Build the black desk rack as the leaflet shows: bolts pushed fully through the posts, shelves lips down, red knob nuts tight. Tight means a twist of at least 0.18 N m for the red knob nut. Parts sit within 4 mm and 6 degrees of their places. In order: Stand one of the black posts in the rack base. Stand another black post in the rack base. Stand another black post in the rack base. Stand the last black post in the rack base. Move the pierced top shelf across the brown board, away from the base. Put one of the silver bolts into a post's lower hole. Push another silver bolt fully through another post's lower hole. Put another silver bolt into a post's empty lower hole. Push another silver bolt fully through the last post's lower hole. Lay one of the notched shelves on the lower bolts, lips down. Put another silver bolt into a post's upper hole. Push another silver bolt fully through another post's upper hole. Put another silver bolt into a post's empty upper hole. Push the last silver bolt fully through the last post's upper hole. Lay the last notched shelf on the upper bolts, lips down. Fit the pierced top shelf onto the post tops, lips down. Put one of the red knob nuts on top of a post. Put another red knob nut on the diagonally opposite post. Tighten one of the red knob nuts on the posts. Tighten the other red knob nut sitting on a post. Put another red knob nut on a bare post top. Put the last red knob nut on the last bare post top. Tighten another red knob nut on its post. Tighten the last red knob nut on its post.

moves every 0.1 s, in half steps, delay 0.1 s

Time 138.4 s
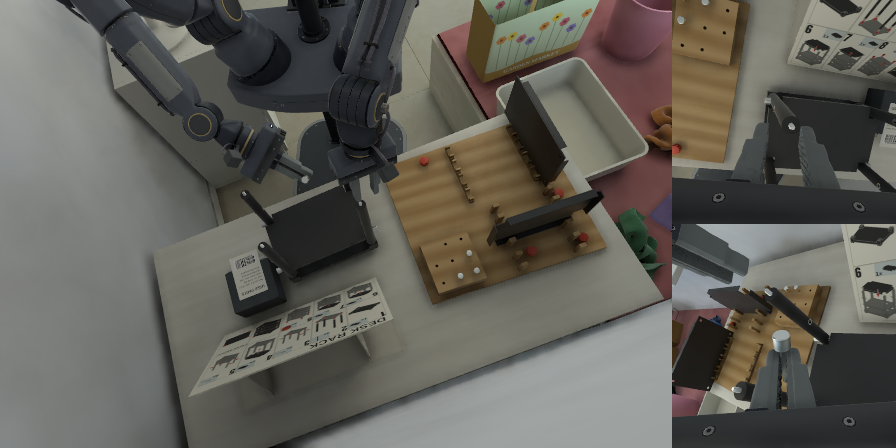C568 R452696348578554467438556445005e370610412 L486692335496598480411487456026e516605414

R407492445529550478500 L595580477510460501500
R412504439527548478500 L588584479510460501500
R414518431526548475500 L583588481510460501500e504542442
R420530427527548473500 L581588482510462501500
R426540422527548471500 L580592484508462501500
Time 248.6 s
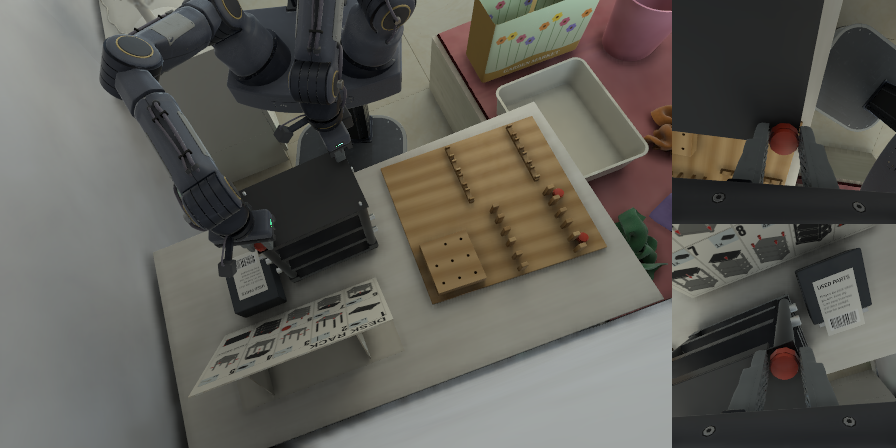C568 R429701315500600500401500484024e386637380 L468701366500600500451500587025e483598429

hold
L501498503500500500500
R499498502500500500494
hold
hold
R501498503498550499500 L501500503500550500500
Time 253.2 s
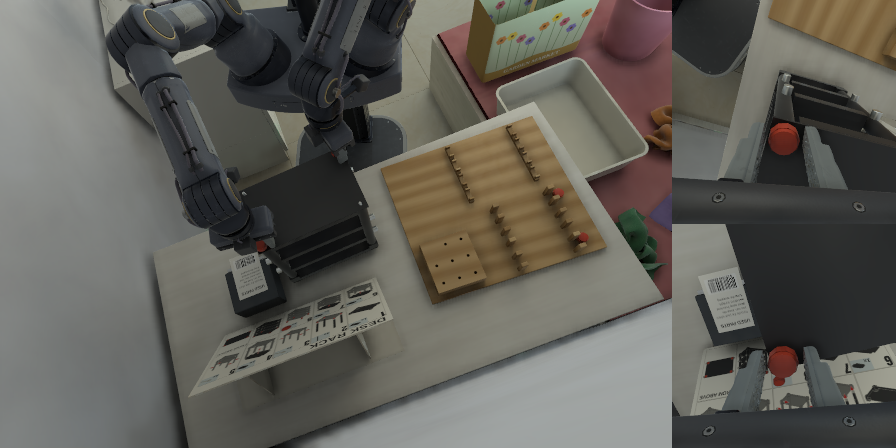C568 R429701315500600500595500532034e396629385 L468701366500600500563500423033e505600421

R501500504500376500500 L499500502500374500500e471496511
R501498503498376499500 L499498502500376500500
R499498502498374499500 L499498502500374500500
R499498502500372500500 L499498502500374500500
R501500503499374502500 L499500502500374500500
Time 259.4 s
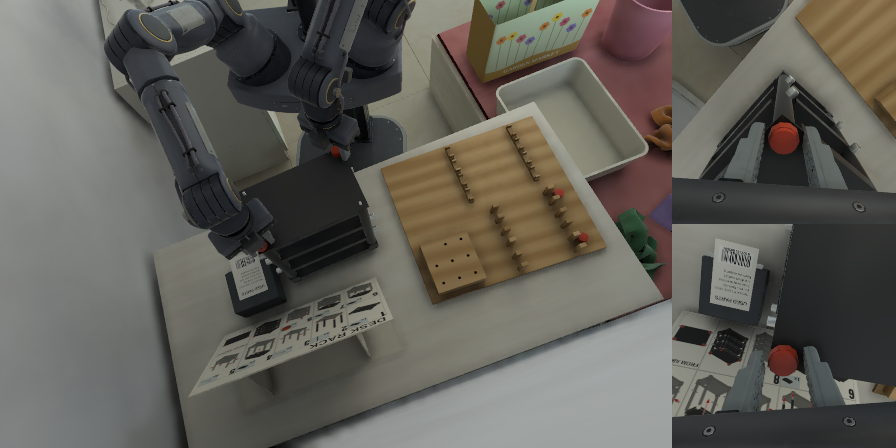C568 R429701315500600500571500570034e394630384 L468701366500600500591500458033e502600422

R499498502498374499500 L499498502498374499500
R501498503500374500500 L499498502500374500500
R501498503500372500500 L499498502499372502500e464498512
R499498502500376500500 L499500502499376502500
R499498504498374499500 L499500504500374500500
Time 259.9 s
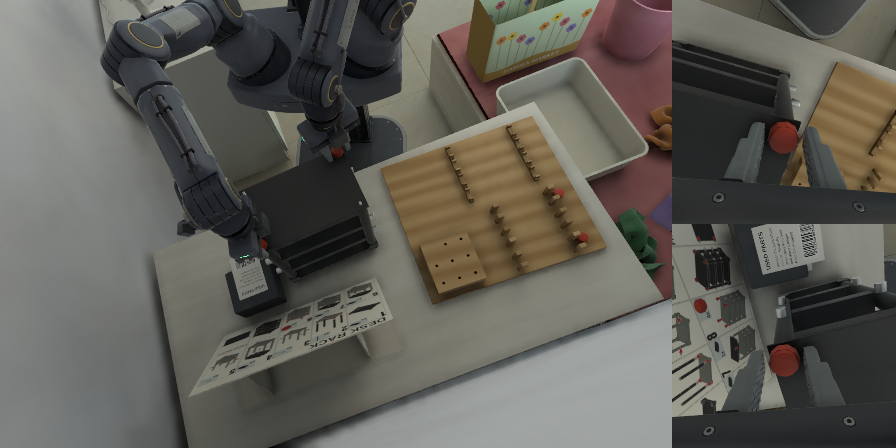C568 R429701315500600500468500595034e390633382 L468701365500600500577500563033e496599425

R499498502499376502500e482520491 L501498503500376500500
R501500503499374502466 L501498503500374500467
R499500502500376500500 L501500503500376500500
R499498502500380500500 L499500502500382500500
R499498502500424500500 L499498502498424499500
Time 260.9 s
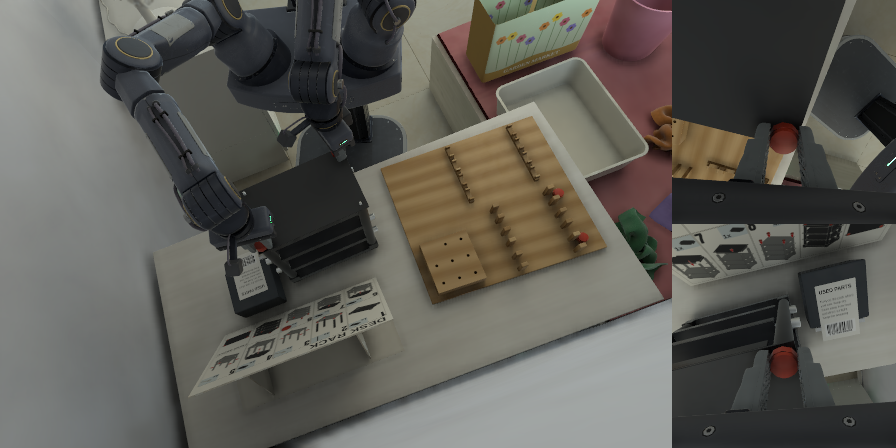C568 R429701315500600500402500479024e385638380 L468701366500600500446500584023e481599430

hold
R501500503500550500500 L501498503500550500500
R501500503500600500500 L501498503500600500500
R501500503500624500500 L501498503500624500500
R501500503500622500500 L501498503500624500500
R501500503499626497500 L499498502501628498500
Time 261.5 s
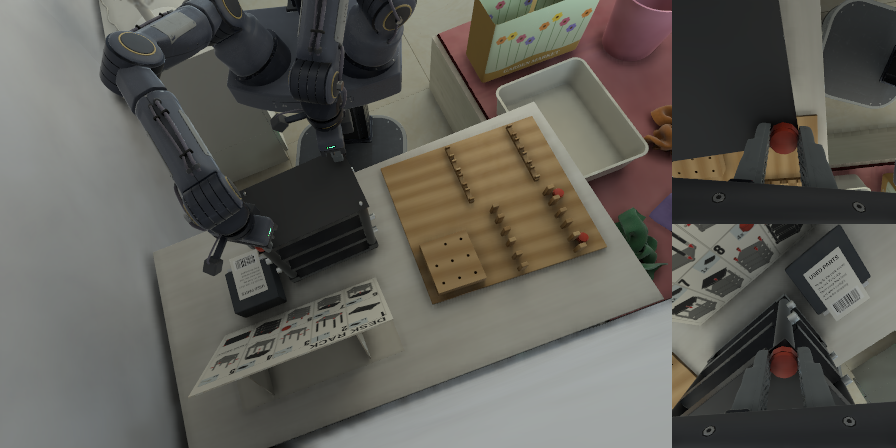C568 R429701315499600500406500534024e387636381 L468701366500600500498500600023e488598428

R501498503499626497500 L499498502501624498500
R501498503501624498500e511494504 L499498502500622500500
R502498501500626500500 L501498503500626500500
R502498501500626500500 L501498503500626500500
R501498503498626499500 L501498503500626500500
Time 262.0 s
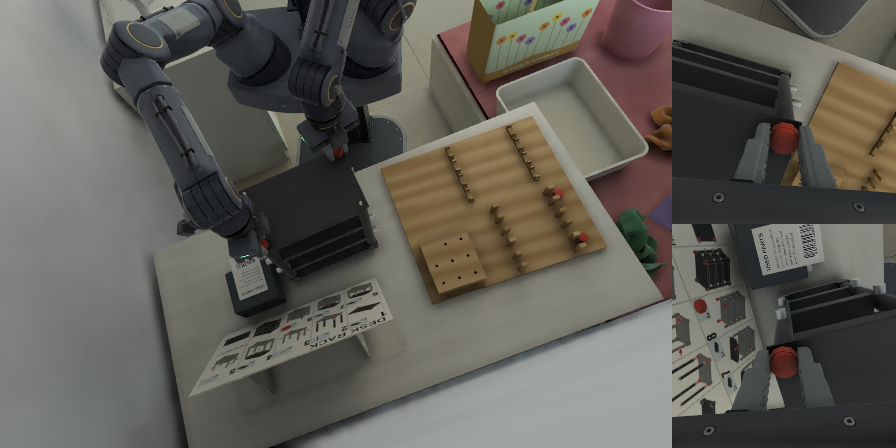C568 R429701315500600500489500599024e391633383 L468701366500600499589500545023e498599424

R499498502498626499500 L501498503501626498500
R499498502498626499500 L501498503501626498500
R499498502500626500500 L501498503501626498500e515504488
R501498503500626500500 L501498503501624498500
R499498502500626500500 L499498502501624498500
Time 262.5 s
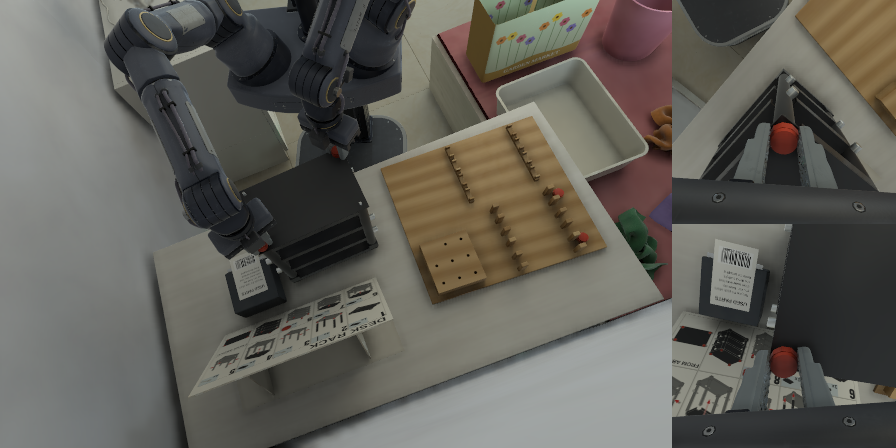C568 R429701315500600500585500552024e395629385 L468701366500600500579500438023e504600421

R502498501500626500500e516496504 L501498503501626498500
R502498501498624499500 L501498503500626500500
R502498501498626499500 L499498502500624500500
R502498501498628499500 L499498502500626500500
R503498503500630500500 L501498503500628500500
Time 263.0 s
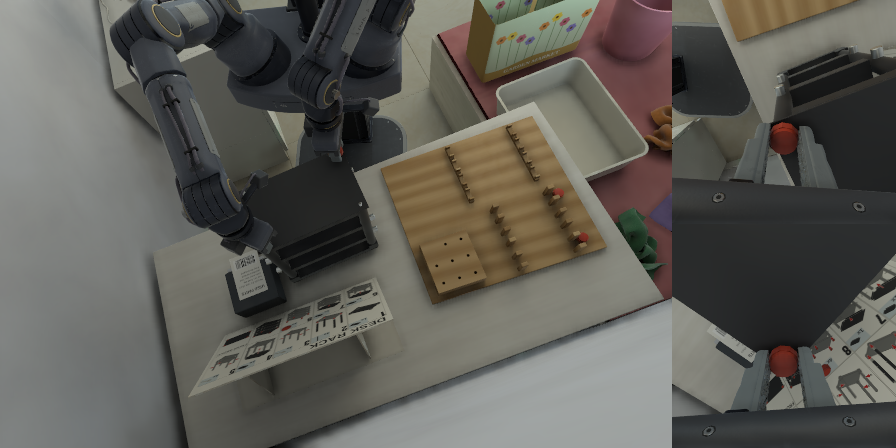C568 R429701315500600500585500447025e400627386 L468701366500600500480500402023e509601418

R503498503500626500500 L501498503500626500500
R502498501500618500500 L501498504500620500500
R502498501498578499500 L501498504500578500500
L501498504500532500500
hold
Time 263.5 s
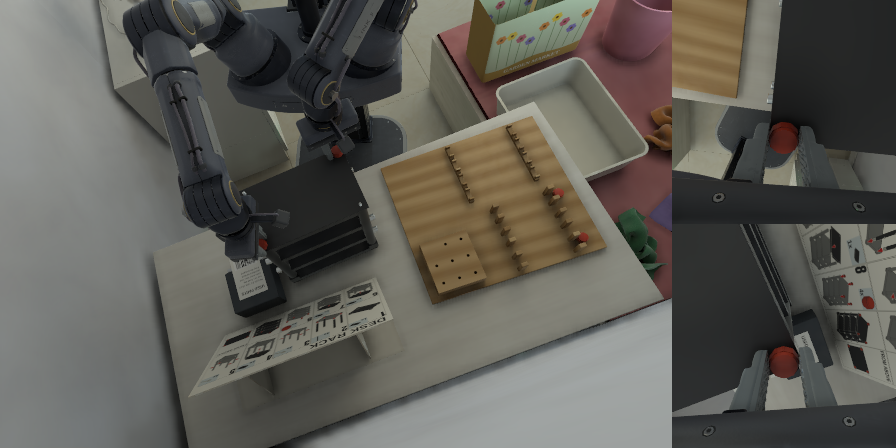C568 R429701315500600500502500400026e406625388 L468701365500600500407500463025e513603416

hold
R499498502500552500500 L501498503500548500500
R499498502500600500500 L501498503500598500500e506506494
R501498503500626500500 L501500503500624500500
R499498502500616500500 L501500504500618500500
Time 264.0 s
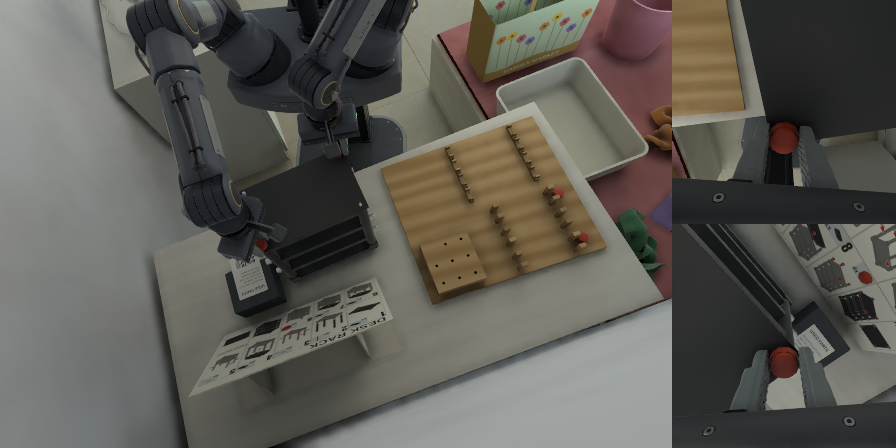C568 R429701315500600500465500406025e408625389 L468701365500600500400500499025e515604416

R499498502500578500500 L501500503500578500500
L501498503500534500500
hold
hold
hold
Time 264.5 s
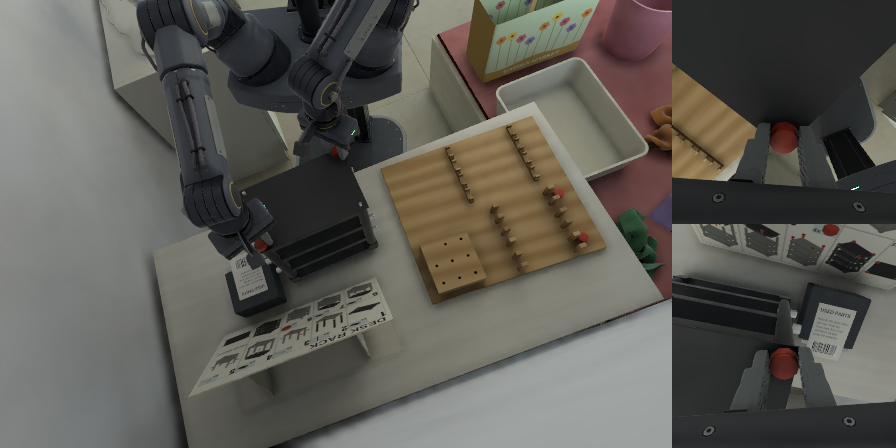C568 R429701315500600500421500439025e411625389 L468701366500600500415500552023e517605415

hold
R499500504
R498500506
hold
hold
R498500506500500500511 L501498503500500500513
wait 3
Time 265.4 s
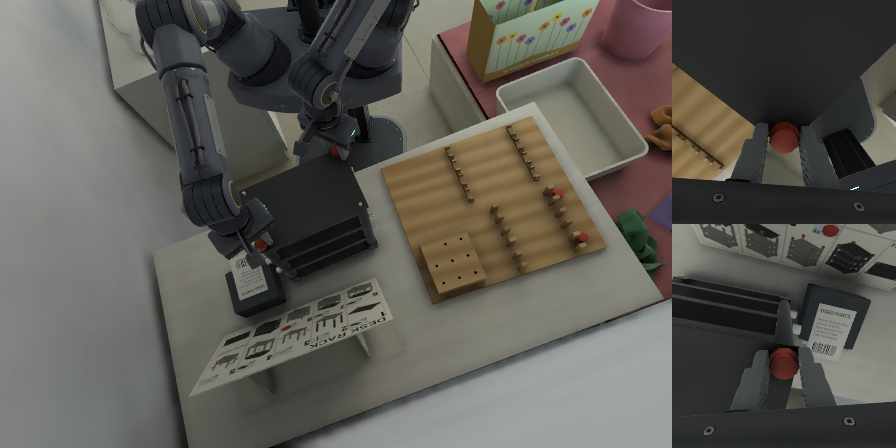C568 R429701315500600500421500439025e411625390 L468701366500600500415500552034e517605415

hold
hold
R499496502 L499498502
R499484502 L499486502
R499470502 L499470502
R499456502 L497456503
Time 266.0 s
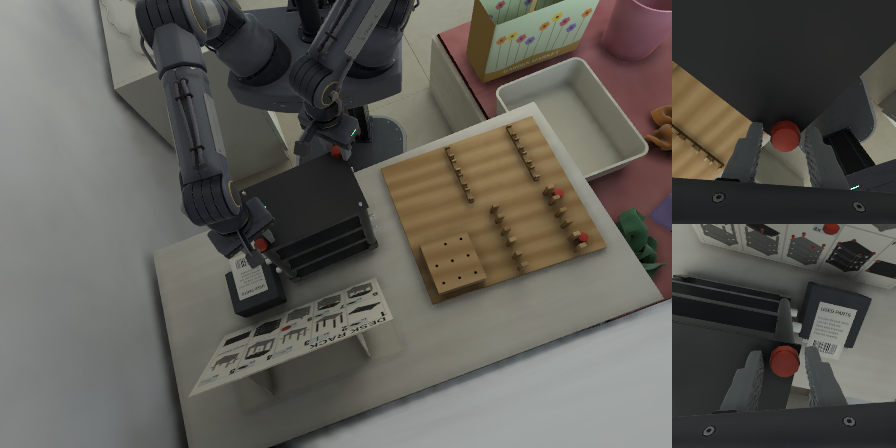C568 R429700315500600500421500439036e411625390 L468700366500600500415500552036e517604415

R499450502 L499450504
R499452502 L499452502
R499462502 L499462502
R499476502 L499478502
hold
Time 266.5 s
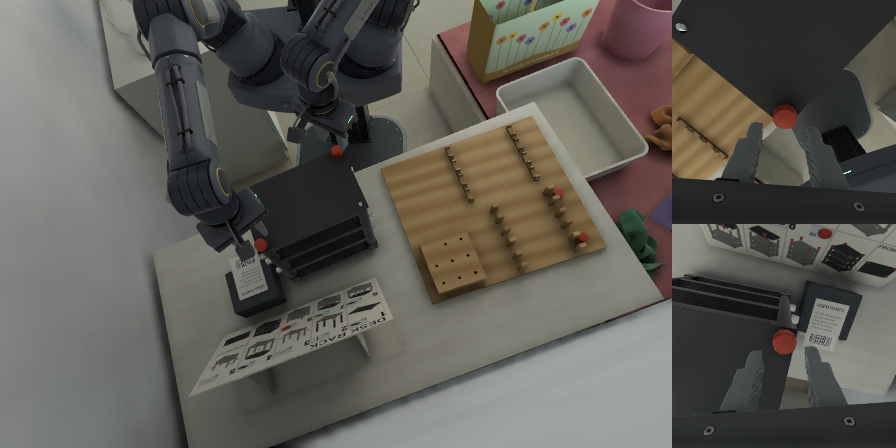C568 R429689315500600500421500439036e410623391 L468689366500600500415500552036e518603420

hold
hold
B503503500
B511511501
B521521502
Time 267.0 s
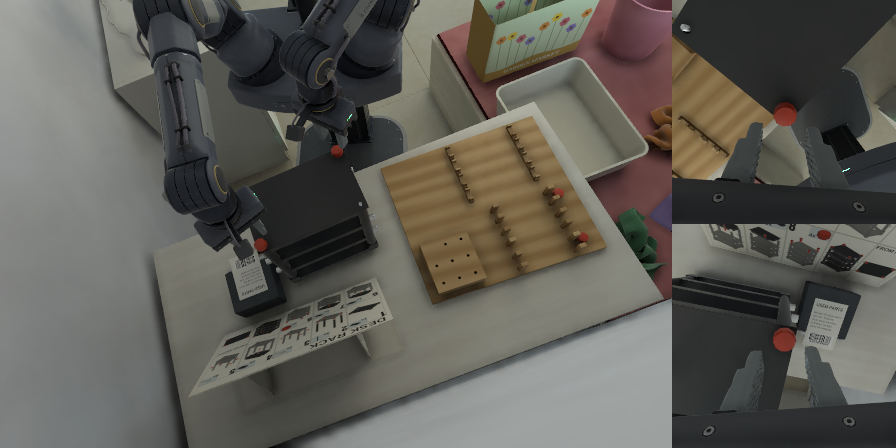C568 R429688315500600500421500439036e411623391 L468688365500600500415500552036e519603420

L505500498500500500500 B526525503
B521520503
B511511502
hold
hold
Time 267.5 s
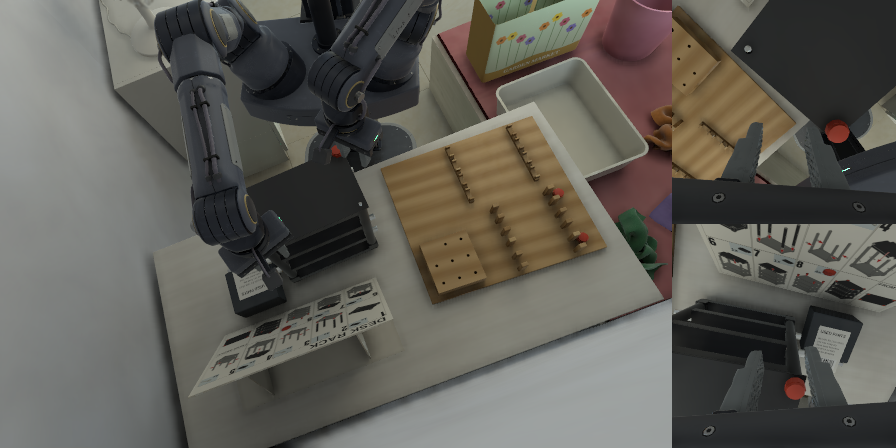C568 R440688304500600500422500438036e421623381 L479688355500600500414500552036e528603411

hold
hold
L501502496
hold
hold
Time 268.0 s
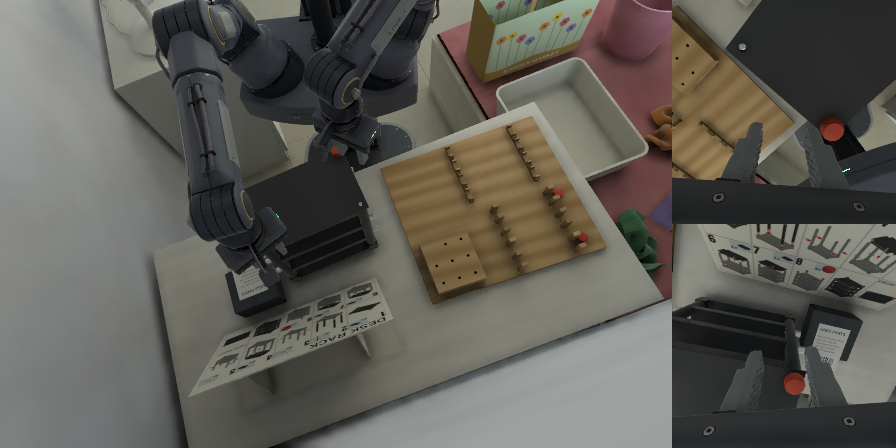C568 R439688304500600500422500438036e420623381 L478688356500600500414500552036e528603411

hold
hold
hold
R493498508498486499500 L523512496499484497504
R486496516498468499500 L550526491500464494500
R478492524498454499500 L575538487501450492500
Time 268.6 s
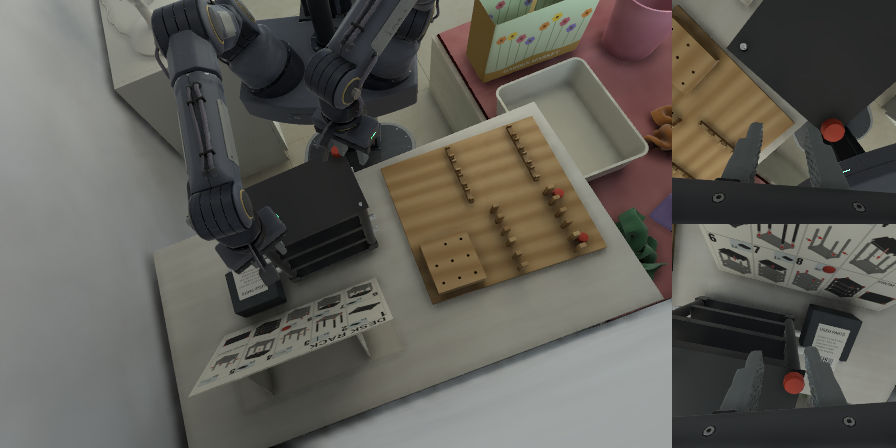C568 R439688305500600500424500435036e420622381 L480689355501600500412501548036e528603411

R473492526497444497500 L592546483501442492500
R471492528497438497500 L601552482503438492500
R470492529496436499500 L601552480504440495500
R471492532494434498500 L606554479504442495500
R471492532494434498500 L605552481503444497500
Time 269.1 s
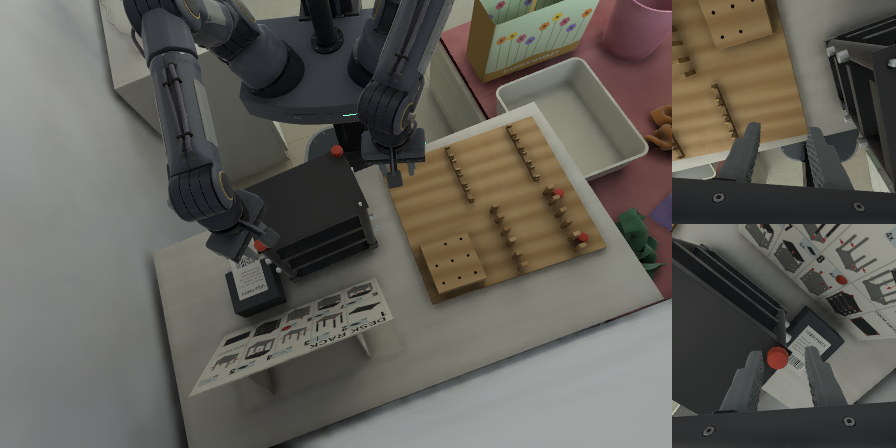C568 R432686311503600498464499407036e411615388 L503701350506600504400506500040e531604409

R469492531494436498500 L602550482503446499500
R472492530494436498500 L602550482503448499500
R471492532494434498500 L603552480503448499500
R471492532494436498500 L601552482501448498500
R469492533492434499500 L604552483501446496500
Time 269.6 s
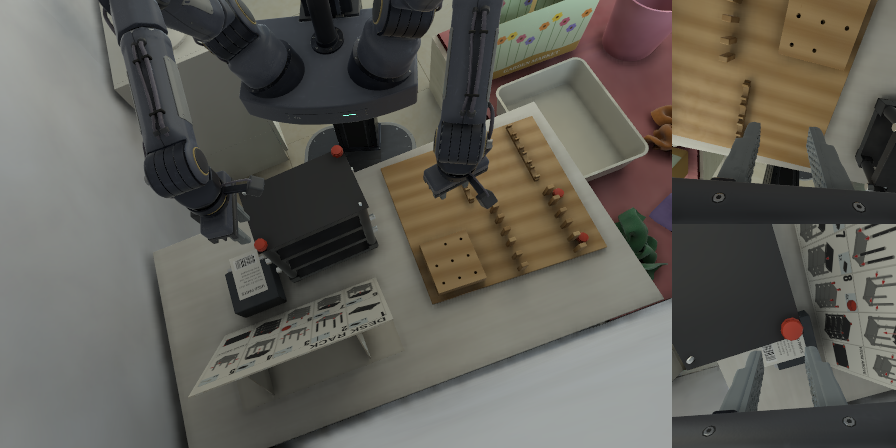C568 R425685319507600495522493403036e400609396 L530715345503599510412508453040e536610402

R471492532492436499500 L602550484499448497500
R471492532492436499500 L602552484497448497500
R471494532492436499500 L604552485497446497500
R471494534490436498500 L602552484497446497500
R471494534490434498500 L604554485497446497500
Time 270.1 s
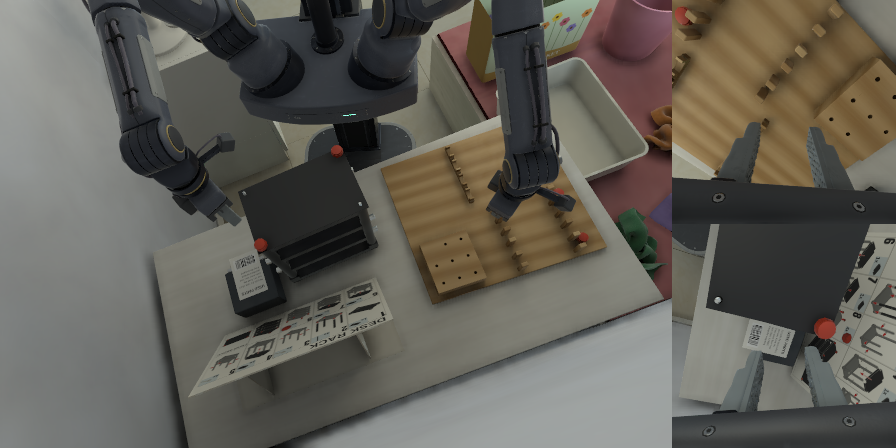C568 R418683327511599493571487431036e390606404 L557729340500599511444509417040e544620392

R472494535489436500500 L601554486495448496500e532558465
R471494534489434500500 L605556485495448496500
R471494534489436500500 L601554486493450495500
R470494536489434500500 L603556487492448497500
R472496536487434500500 L598558487491450497500
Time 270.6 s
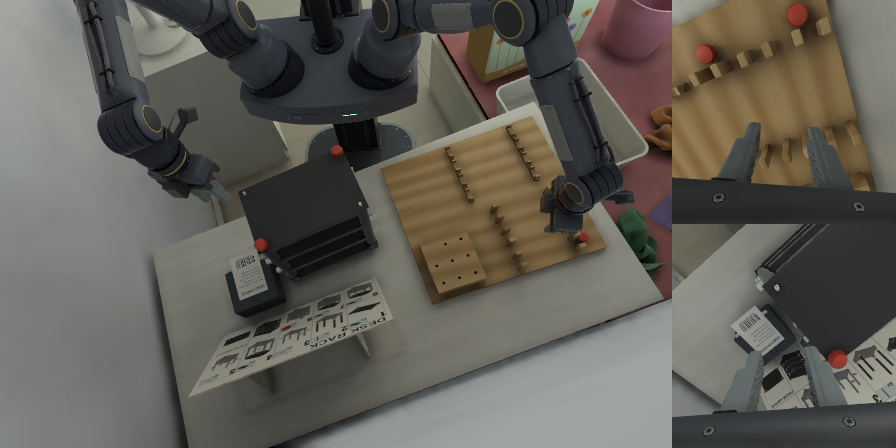C568 R410682335517598491597482484036e382604414 L584744336498600507489507401040e554636384

R472496535487436500500 L591556489491454495500
R471496534487436500500 L577548492493462495500
R471494534487436501500 L558538494492470497500
R472496536485436501500 L531520497494484498500
R472496536485436501500
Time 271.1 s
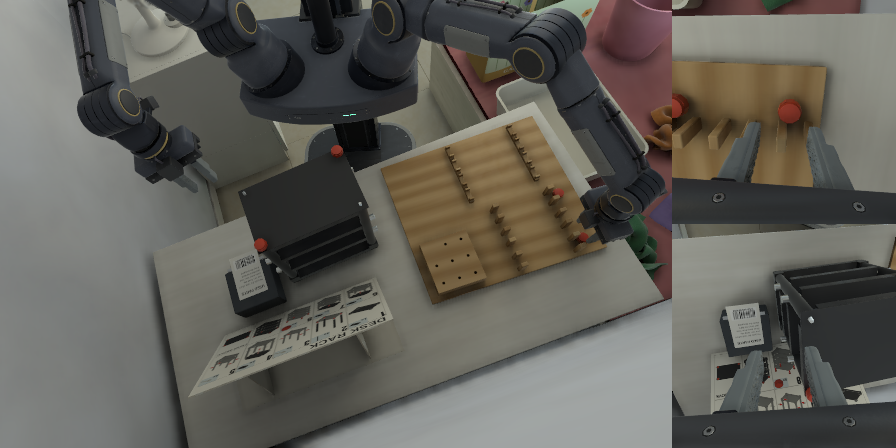C568 R404681343522597491590484541036e377603423 L606758333499600501527501404040e563655381

R471496534485436501500 L498496499
R471496534485436501500
R472496535485440501500
R475498533487442501500
R479498528489450502500
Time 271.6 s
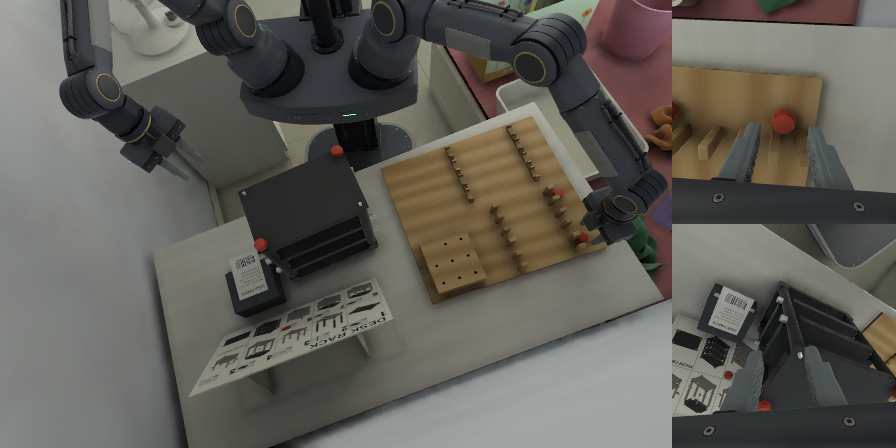C568 R397680352526596491553493584036e375602433 L608759333500600500529500404040e564656381

R484498522491462501500
R489498513494480500500
hold
L499498502
hold
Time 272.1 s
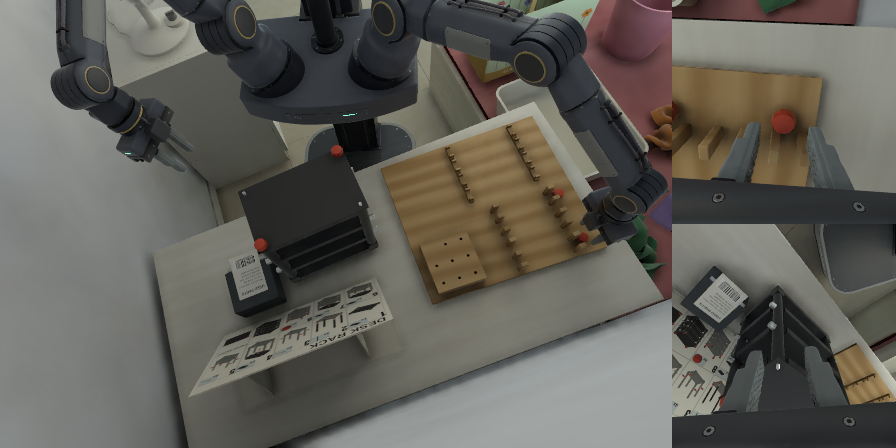C568 R393680356528596492528500596036e376601436 L608759333500600500529500404040e564656381

hold
hold
hold
L497496501
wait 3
L499514502
L499530502
L499542502
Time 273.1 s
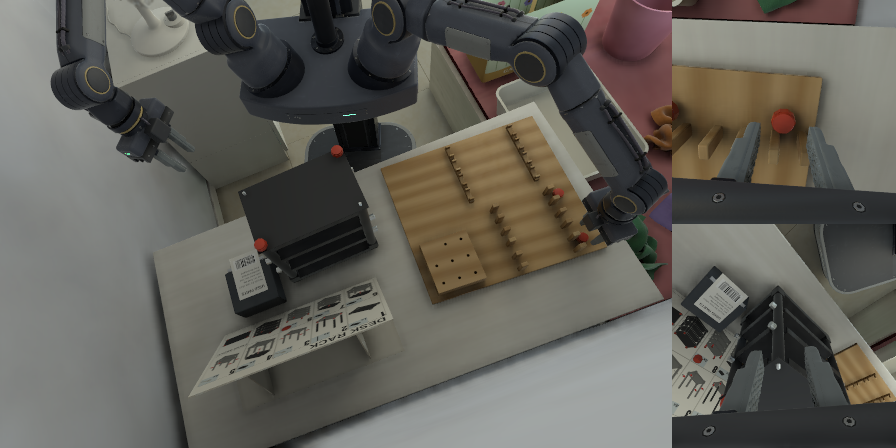C568 R393680356528596492528500596036e376601436 L608759333500600500529500404040e564656381

L499542502501498498500
L499534504
R497500501 L499522502500500500500
L499510502
hold
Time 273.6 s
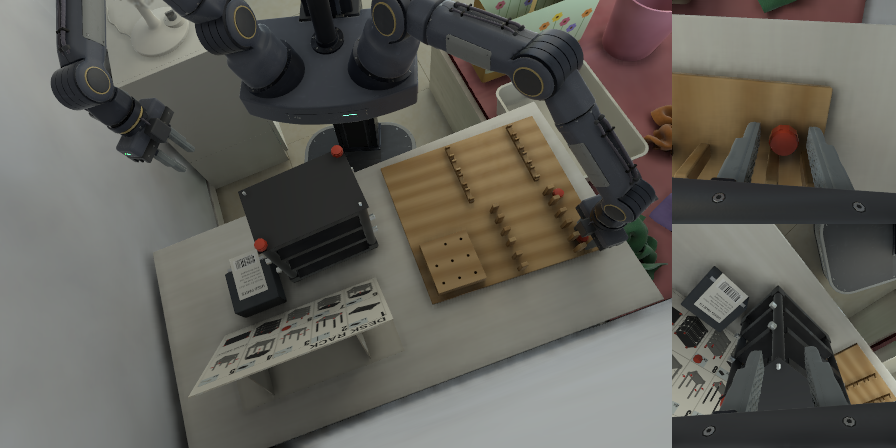C568 R393680356528596492528500596036e376601436 L608769333500600500529500404040e565664379

hold
L497496501500500500460
hold
hold
hold
L499498502
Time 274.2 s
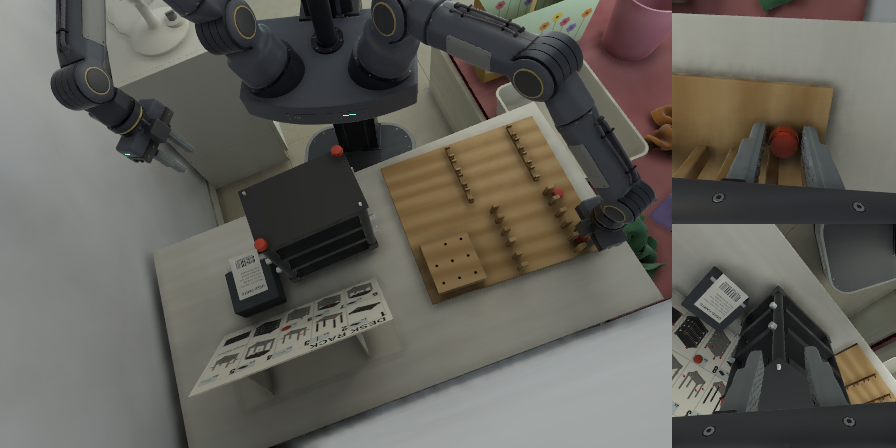C568 R393680356528596492528500596036e376601436 L608769333500600500529500404025e565664379

hold
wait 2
L499478502
L497456501
L489432502
L476420502502502501500
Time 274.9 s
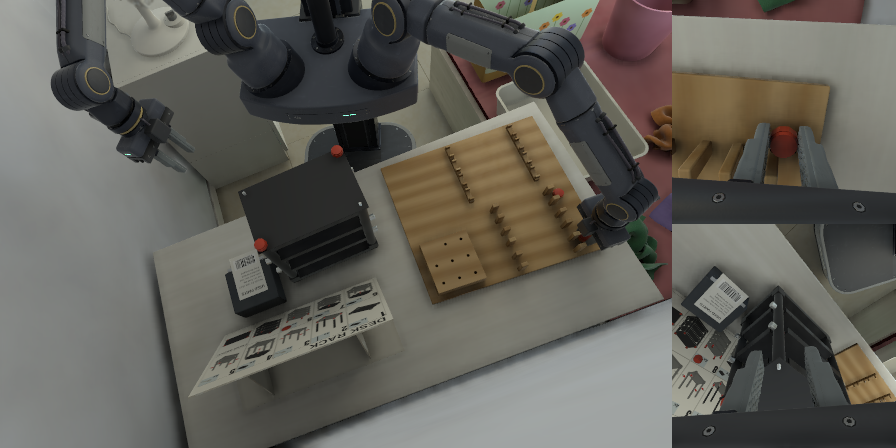C568 R393680356528596492528500596036e376601436 L608766333500600500529500404024e565661380

L454410502506504502500
L434408501508506503500e454418502
L416408503508508503500
L404414505508510503500
L395424506508510503500
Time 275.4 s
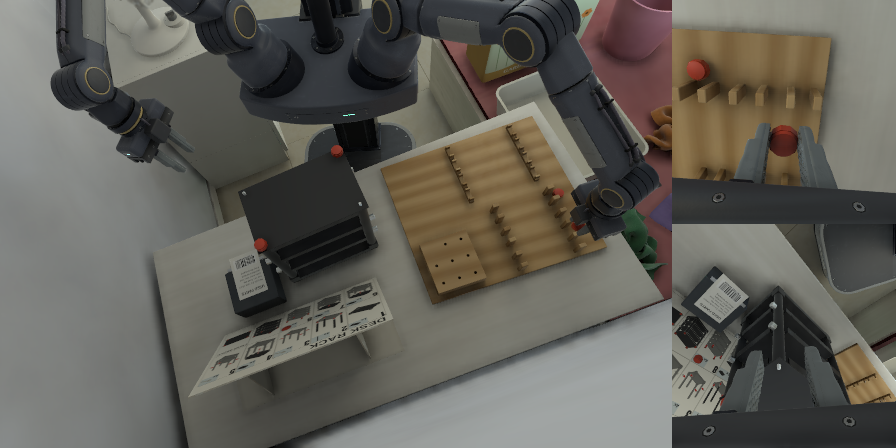C568 R393680356528596492528500596036e376601436 L595744333499600504525504403023e556641382

L389428506508510503500
L387432505508510503500
L387436505508508503500
L383440506505508504500
L384444509505510504500
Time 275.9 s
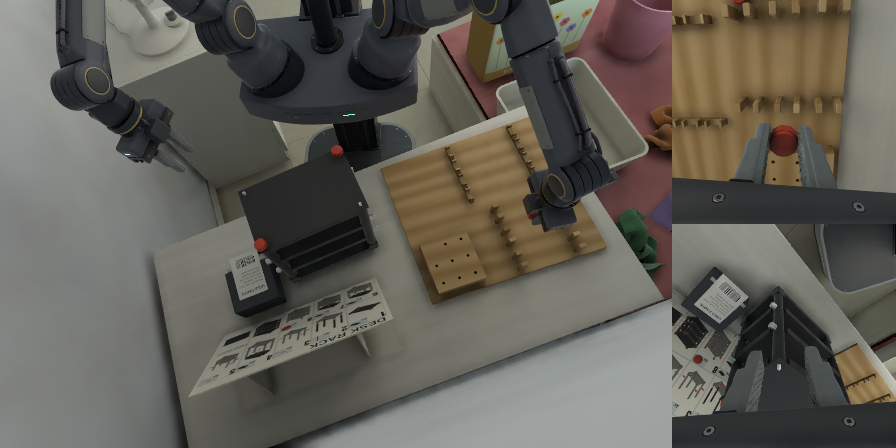C568 R393680356528596492528500596036e376601436 L567725334498599510517510402023e542623387

L382444508503510503500
L384446509504510501500
L382444508502510501500
L384446509502510501500
L381446510501510503500e458474521
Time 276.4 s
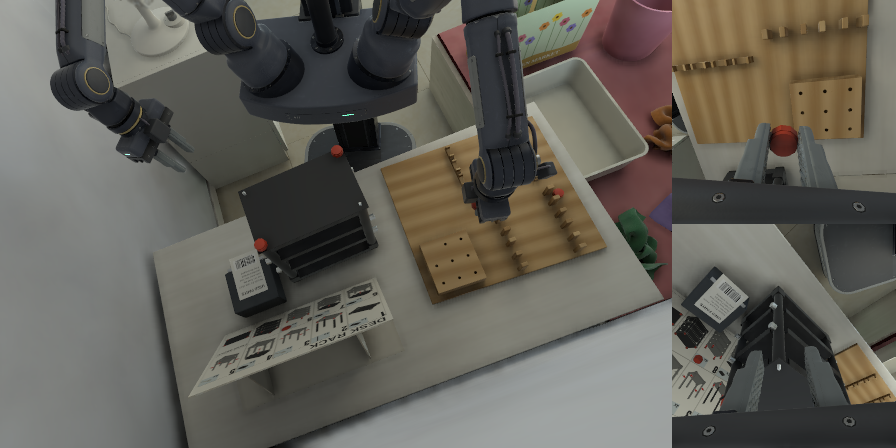C568 R393680356528596492528500596036e376601436 L536711335497599513508513401023e531612394

L383450510501510503500
L378452513499510502500
L381454512498510499500
L381458512498510499500
L379462511497510501500
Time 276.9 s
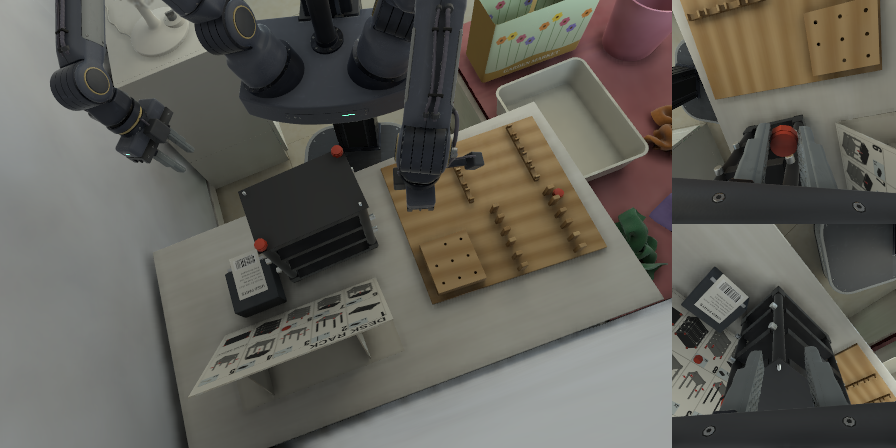C568 R393680356528596492528500596036e376601436 L505698338498599513499513401023e522606399

L377468510497510501500
L376472512497510501500
L376480512496510500500
L374484511494510500500
L372488513494510500500
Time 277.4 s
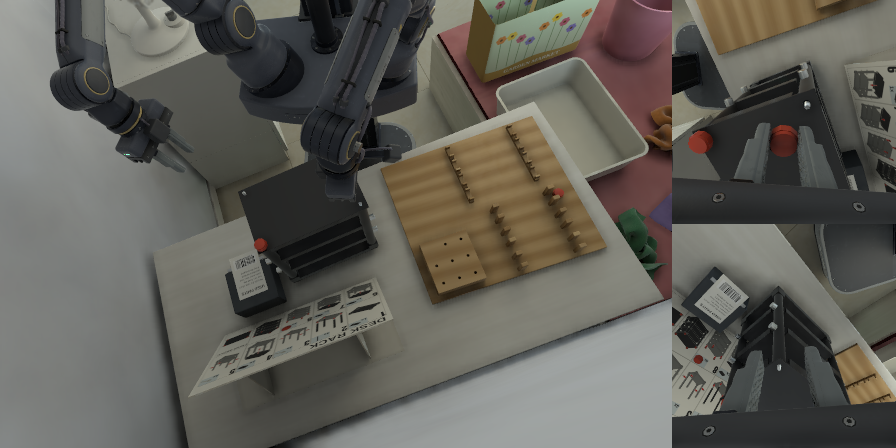C568 R393680356528596492528500596036e376601436 L473691340499599511490511401023e510606398

L372492513494510500500
L372496513494510500500e422516486
L374498511493510502500e417520489
L376500512493508502500
L385502511493508502500
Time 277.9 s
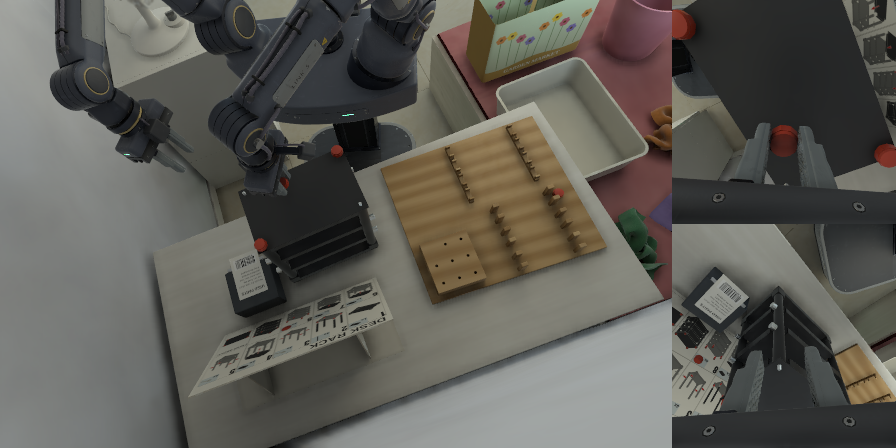C568 R393680356528596492528500596036e376601436 L439689343501600505481506402023e491609394

L400502510493508502500
L425502507493506502500
L457500506
hold
hold
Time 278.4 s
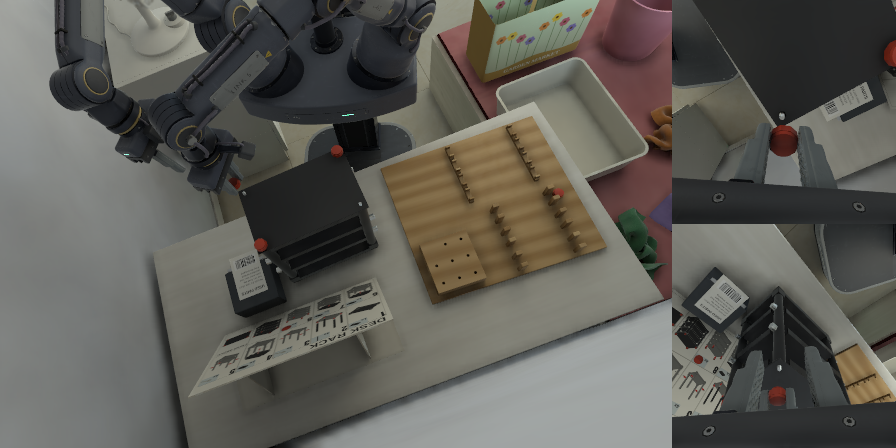C568 R393680356528596492528500596036e376601436 L416690345501600500475500403023e476616393

hold
hold
hold
L504498501
L506500502
hold
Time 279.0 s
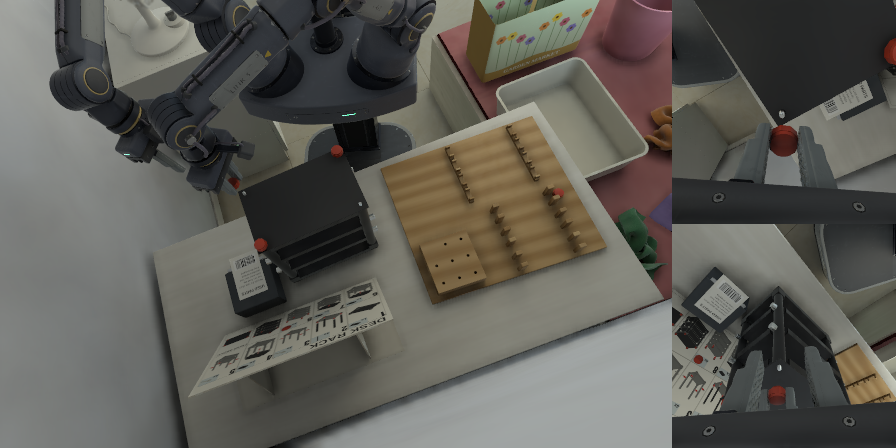C568 R393680356528596492528500596036e376601436 L416690345501600500475500403023e476615393

L504498501
hold
hold
L503518503
L504536506
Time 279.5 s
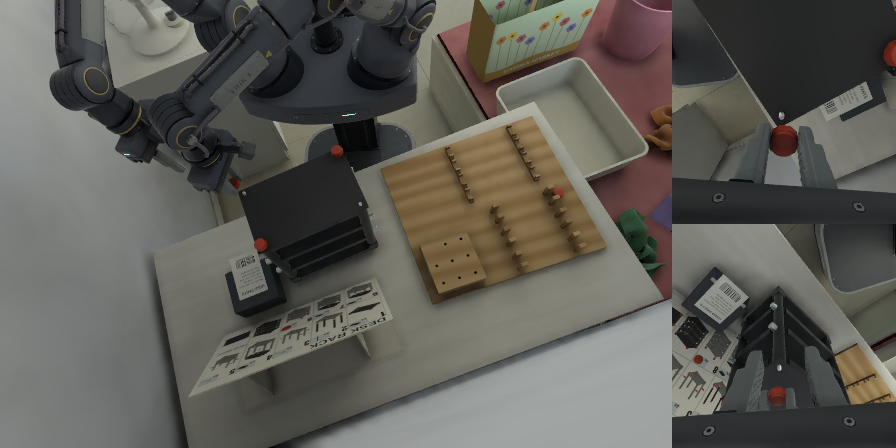C568 R393680356528596492528500596036e376601436 L417690345500600500476500403023e476615393

L504544506
L503534503499500502500
L503524503
L501516503
L502512501
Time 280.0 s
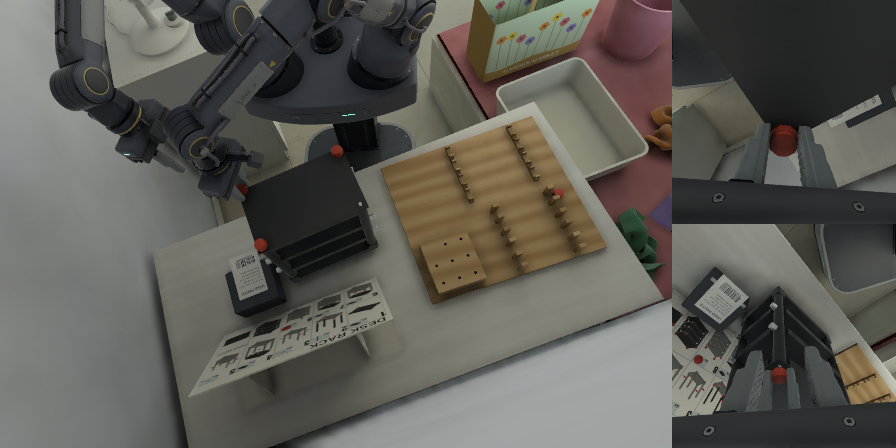C568 R393680356528596492528500596036e376601436 L417699345500600500475500403023e476616392

L502508501
L502508501
hold
hold
L501504503500500500513
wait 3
